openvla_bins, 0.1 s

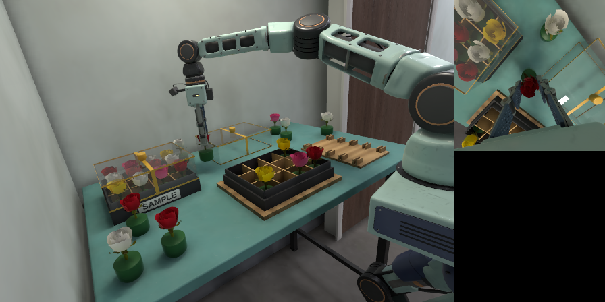R -79 -46 862, 12 93 35, -1 -35 94, 37. Base. Camera 371, -12 -93 -35

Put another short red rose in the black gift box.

141 122 116 128 131 129 68 128 128 128
